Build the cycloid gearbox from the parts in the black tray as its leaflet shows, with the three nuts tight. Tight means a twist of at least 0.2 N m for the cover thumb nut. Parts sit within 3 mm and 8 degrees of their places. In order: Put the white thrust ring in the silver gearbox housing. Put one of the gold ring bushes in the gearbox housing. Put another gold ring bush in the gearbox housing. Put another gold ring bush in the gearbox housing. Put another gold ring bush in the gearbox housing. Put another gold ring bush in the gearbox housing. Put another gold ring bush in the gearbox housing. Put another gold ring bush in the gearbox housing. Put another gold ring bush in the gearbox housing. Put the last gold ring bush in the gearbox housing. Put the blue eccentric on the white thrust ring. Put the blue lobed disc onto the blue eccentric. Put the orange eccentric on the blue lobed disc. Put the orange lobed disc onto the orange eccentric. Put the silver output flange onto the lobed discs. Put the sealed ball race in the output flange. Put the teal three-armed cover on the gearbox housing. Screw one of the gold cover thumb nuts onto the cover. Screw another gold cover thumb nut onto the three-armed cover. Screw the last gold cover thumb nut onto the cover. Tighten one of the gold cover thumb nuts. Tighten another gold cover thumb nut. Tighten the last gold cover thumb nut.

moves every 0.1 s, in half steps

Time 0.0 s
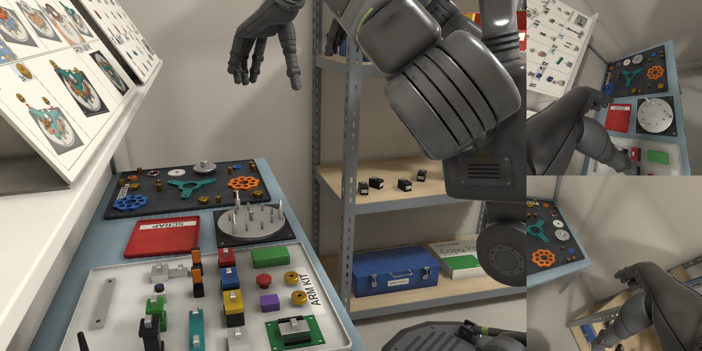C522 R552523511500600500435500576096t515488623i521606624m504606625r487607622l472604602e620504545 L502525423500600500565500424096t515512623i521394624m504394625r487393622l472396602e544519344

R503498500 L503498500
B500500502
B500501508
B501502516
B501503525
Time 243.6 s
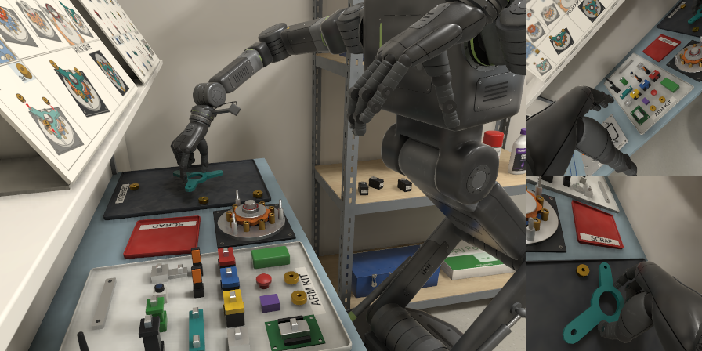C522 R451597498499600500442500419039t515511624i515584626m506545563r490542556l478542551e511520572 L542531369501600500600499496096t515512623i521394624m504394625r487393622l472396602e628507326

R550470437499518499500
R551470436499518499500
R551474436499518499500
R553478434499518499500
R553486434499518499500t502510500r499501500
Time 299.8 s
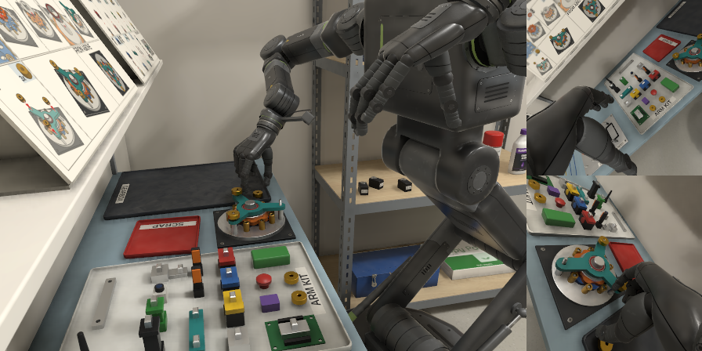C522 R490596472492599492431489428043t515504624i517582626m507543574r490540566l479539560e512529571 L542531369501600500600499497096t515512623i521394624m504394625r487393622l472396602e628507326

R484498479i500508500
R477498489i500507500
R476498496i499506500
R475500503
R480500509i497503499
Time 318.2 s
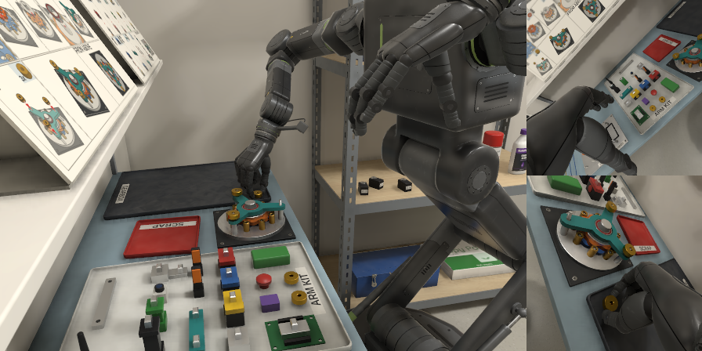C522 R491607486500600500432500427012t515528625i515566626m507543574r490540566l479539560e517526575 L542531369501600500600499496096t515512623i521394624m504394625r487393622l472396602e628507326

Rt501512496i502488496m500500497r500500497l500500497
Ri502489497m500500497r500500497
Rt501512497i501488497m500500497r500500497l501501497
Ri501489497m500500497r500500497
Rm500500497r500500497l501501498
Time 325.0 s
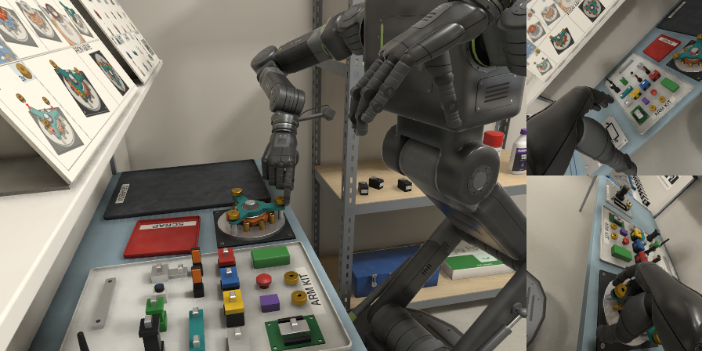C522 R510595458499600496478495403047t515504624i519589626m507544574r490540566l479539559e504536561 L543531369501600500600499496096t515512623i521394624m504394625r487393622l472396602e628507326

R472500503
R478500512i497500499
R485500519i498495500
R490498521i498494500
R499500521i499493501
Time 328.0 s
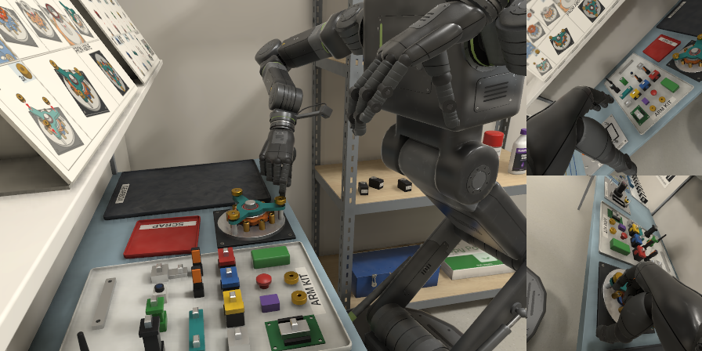C522 R509595464499600495477495403044t515504624i516582626m507544574r490540566l479539559e508532566 L542531369501600500600499496096t515512623i521394624m504394625r487393622l472396602e628507326

R508498477i501506500
R500500475i500508500
R491500475i500511500
R483500478i499513499
R474498483i499513499
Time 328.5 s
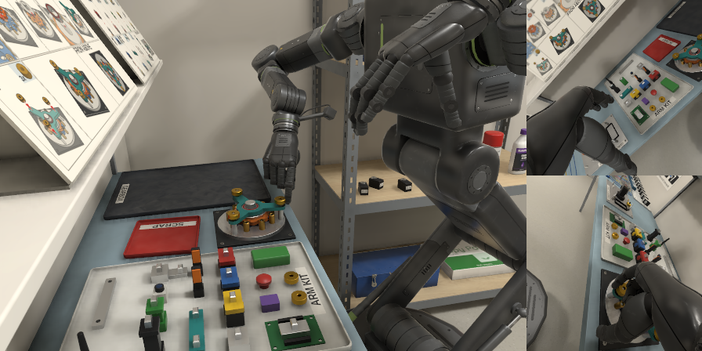C522 R511595459500600496478496403045t515504624i519585626m507544574r490540566l479539559e505536562 L543531369501600500600499496096t515512623i521394624m504394625r487393622l472396602e628507326

R469498492i496510498
R477498498i496504499
Ri497500499
Ri499496500
Ri500495501
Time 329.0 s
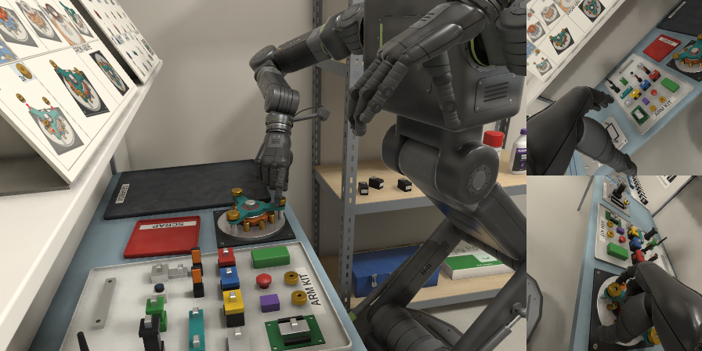C522 R506595458499600496477495403049t515504624i514594624m507544574r490540566l479539559e504536561 L542531369501600500600499496096t515512623i521394624m504394625r487393622l472396602e628507326

Ri501495501
Ri501495501
R497500503i501494501
R493500507
R485500513i500494501
R483500520i500493501
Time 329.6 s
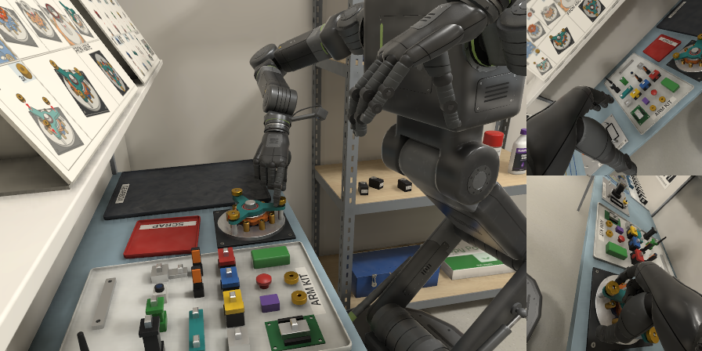C522 R505595459499600495478495403049t515504624i515593625m507544574r490540566l479539559e504535561 L542531369501600500600499496096t515512623i521394624m504394625r487393622l472396602e628507326

R488502524i500491501
R499502527
R507500527i501490500
R516500521i502490500
R523500514
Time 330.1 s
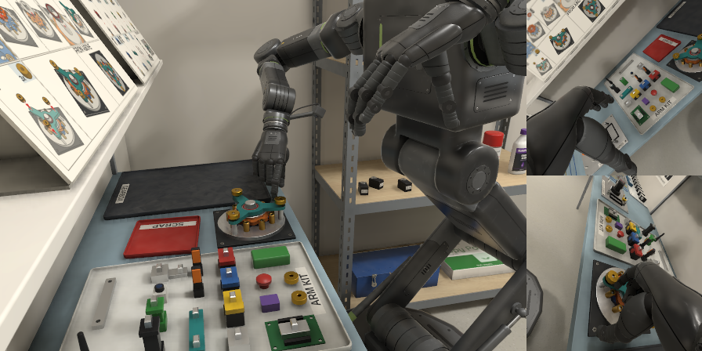C522 R505595464499600495477495403045t515504624i514584625m507544574r490540566l479539559e507531566 L542531369501600500600499496096t515512623i521394624m504394625r487393622l472396602e628507326

R526500505
R525500497i502501501
R521500490i500503501
R517500483i501505500
R508498477i500507500
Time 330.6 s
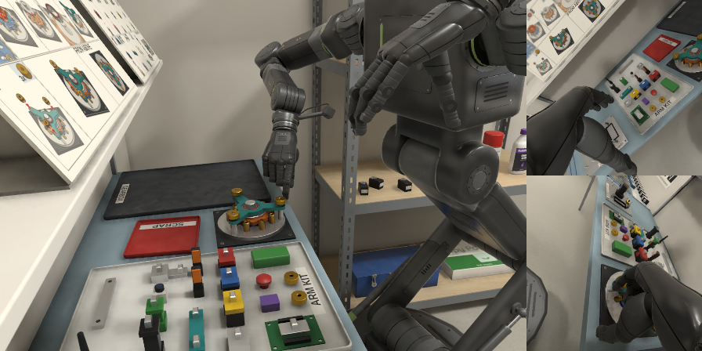C522 R510595463499600496477495403043t515504624i516580626m507544574r490540566l479539559e508533565 L542531369501600500600499496096t515512623i521394624m504394625r487393622l472396602e628507326

R500498475i500510500e480512478
R491498475i500513499
R480498478i499515499
R473498485i498513498
R467498493i497509499
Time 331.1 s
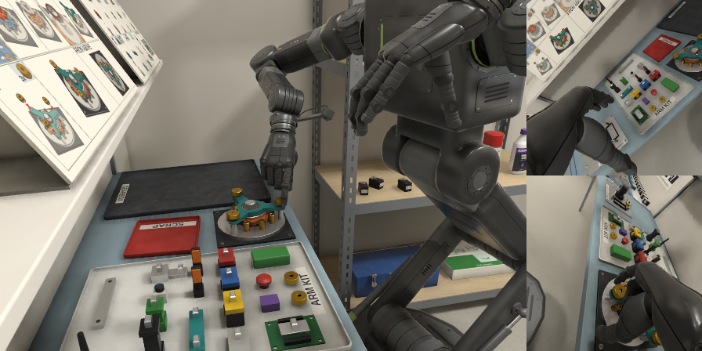C522 R508595458499600496478496403050t515504624i516595625m507544574r490540566l479539559e504536561 L542531369501600500600499496096t515512623i521394624m504394625r487393622l472396602e628507326

R470498505i497503499
R475500512i498498500
R483500517i500494501
R492500520i501494501
R500498523i501494501
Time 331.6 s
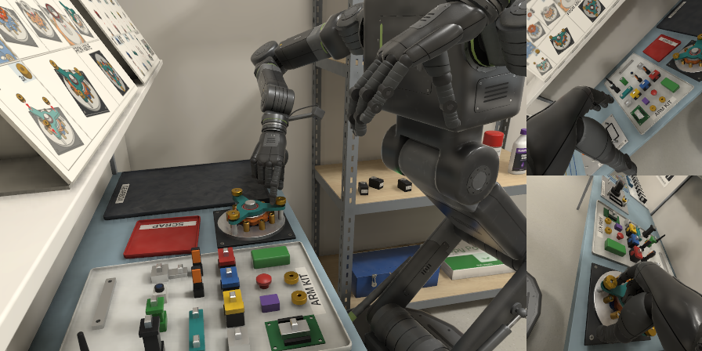C522 R504595461499600495477495403050t515504624i514594625m507544574r490540566l479539559e505533563 L542531369501600500600499496096t515512623i521394624m504394625r487393622l472396602e628507326

R507500524i501494501
R516500518i501493501
R523500514i502492501
R528498505i503493501
R530500498i505495500
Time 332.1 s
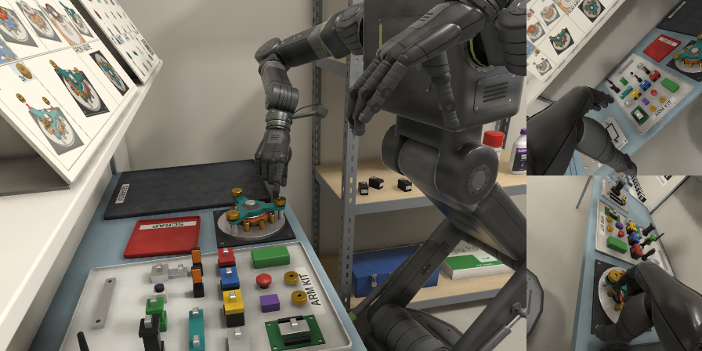C522 R507595465498600495476495403045t515504624i513584625m507544574r490540566l479539559e508531567 L542531369501600500600499496096t515512623i521394624m504394625r487393622l472396602e628507326

R530500487i505498500
R519500480i503503500
R510498476i501506500
R500498475i500508500
R490498476i499510500
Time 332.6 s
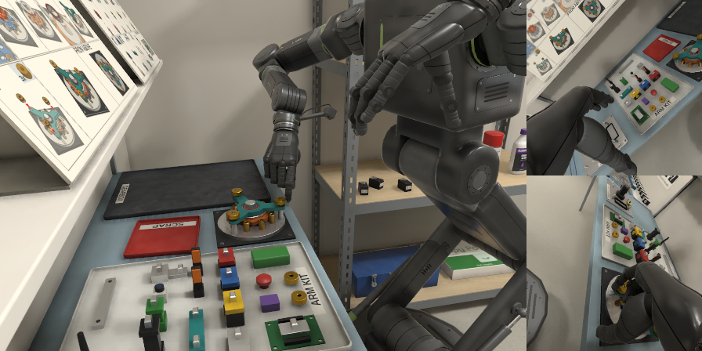C522 R511595460499600496478496403043t515504624i518581626m507544574r490540566l479539559e506535563 L542531369501600500600499496096t515512623i521394624m504394625r487393622l472396602e628507326

R481498479i499512500
R474498486i499512499
R470498493i498509499
R477500498
Ri497499500
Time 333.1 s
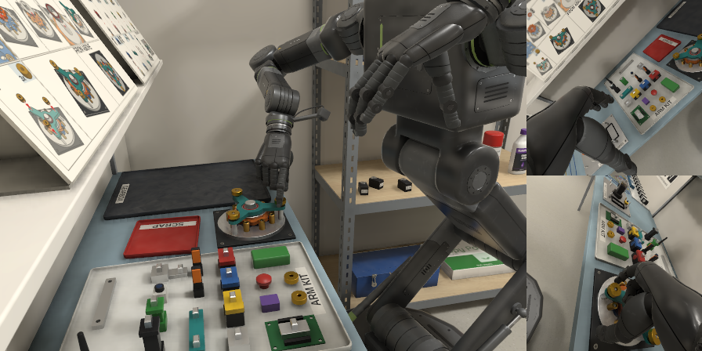C522 R506595458499600496478496403050t515504624i517595625m507544574r490540566l479539559e504536561 L542531369501600500600499496096t515512623i521394624m504394625r487393622l472396602e628507326

Ri497496500
Ri498495500
hold
Ri500495501
Ri501495501
R496498504i501494501
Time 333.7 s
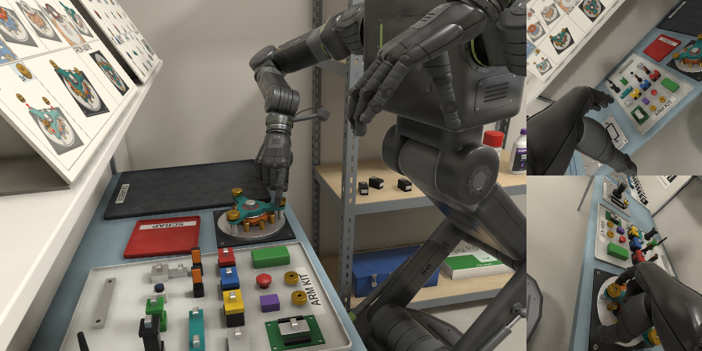C522 R506595457499600496477495403049t515504624i515592625m507544574r490540566l479539559e504536561 L542531369501600500600499496096t515512623i521394624m504394625r487393622l472396602e628507326

R490498507
R489500509i500493500
R489500511i500492500
R490500513i500492500
R493500516i500491501
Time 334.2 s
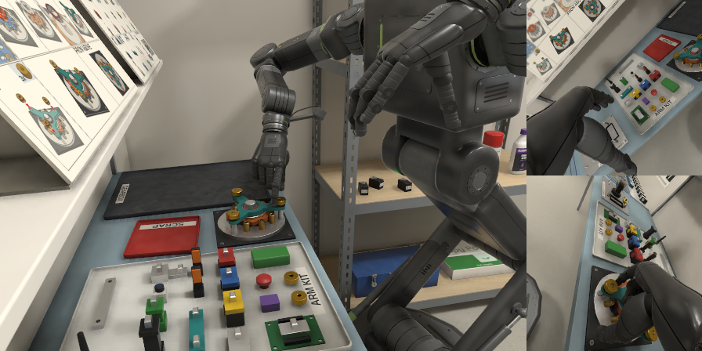C522 R504595459499600495478495403049t515504624i515592625m507544574r490540566l479539559e504534562 L542531369501600500600499496096t515512623i521394624m504394625r487393622l472396602e628507326

R496500516i500491501
R497500517i500490501
R502500516i501491501
R506500514
R507498513i502496500
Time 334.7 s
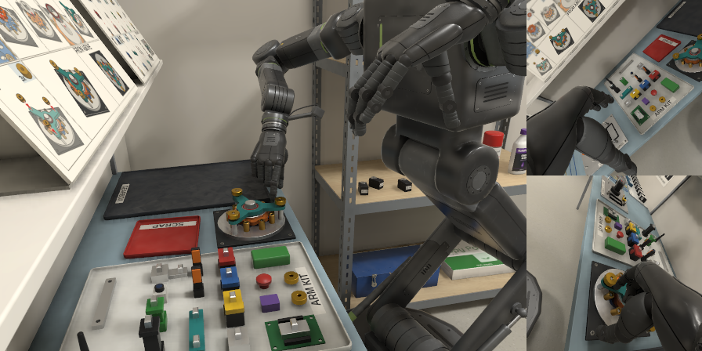C522 R504595463499600495477495403045t515504624i514584626m507544574r490540566l479539559e506532565 L542531369501600500600499496096t515512623i521394624m504394625r487393622l472396602e628507326

R509500511i502499500
R511500508i502500500
R513500507i501503500
R513498504i502504500
R513498501i502505500
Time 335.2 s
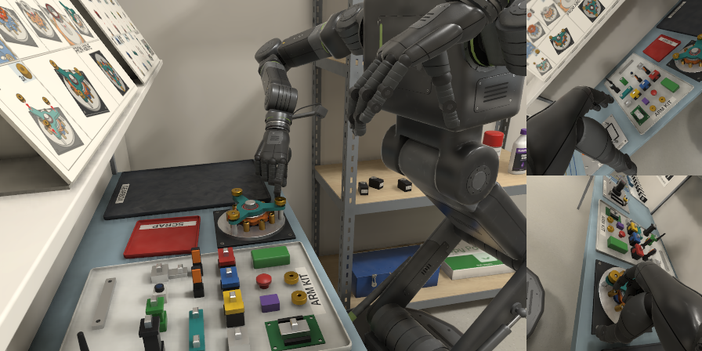C522 R506595465499600496477496403044t515504624i515583626m507544574r490540566l479539559e508531567 L542531369501600500600499496096t515512623i521394624m504394625r487393622l472396602e628507326

R514498500i502506500
R514498497i502507500
R514498494i501508500
R511498491i501509499
R508498489i500509499
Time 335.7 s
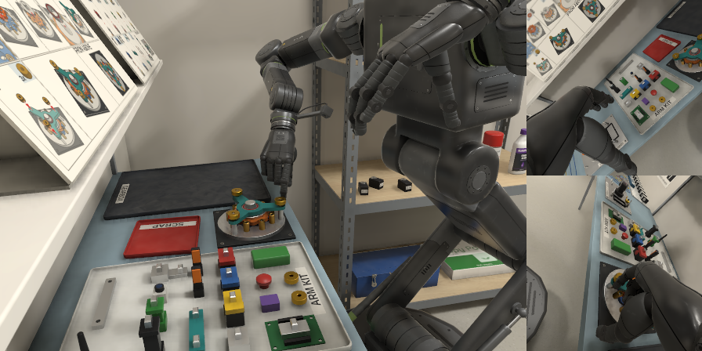C522 R509595465499600496477496403045t515504624i516584626m507544574r490540566l479539559e508532567 L542531369501600500600499496096t515512623i521394624m504394625r487393622l472396602e628507326

R507498487i500510499
R507498484i500512499
R503498483i500513499
R498498482i500514499
R494498483i499514498
